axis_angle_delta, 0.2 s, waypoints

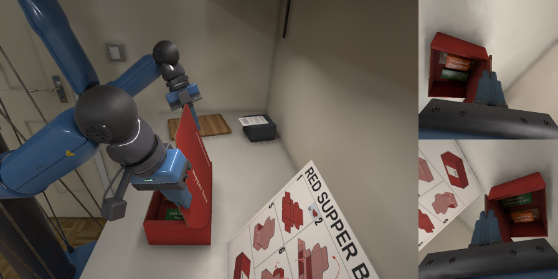R 575 -194 193, 34 26 -91, -93 21 -29, 2. L 554 110 193, 37 -21 -90, 89 34 29, 2. Base. Camera 657 -509 518, -9 86 -51, 100 10 -1

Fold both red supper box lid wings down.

right position: -0.9 0.3 -0.2; rotation: 0.29 0.06 -0.95 15.2; gripper: 0.0
left position: -0.8 -0.5 -0.2; rotation: -0.30 0.04 0.95 15.2; gripper: 0.0
base: 0.0 0.0 0.0
